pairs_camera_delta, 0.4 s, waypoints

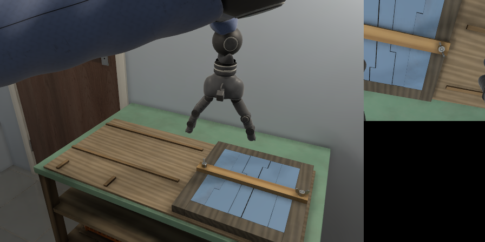R 114 25 914, -1 88 48, -95 -15 26, 152, tips 0 -92 177, 15 91 178, -15 91 178. Base. Camera 648, 1 -88 -47

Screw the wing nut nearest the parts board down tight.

position x=+19 y=-20 z=-20 rotation rx=-0.3 ry=+0.0 rz=-0.1 thumb thumb_x=+0 thumb_y=+1 thumb_z=+0 index index_x=+0 index_y=+0 index_z=+0 middle middle_x=+0 middle_y=+0 middle_z=+0 | base forward=+0 left=+0 turn_left=+0.0
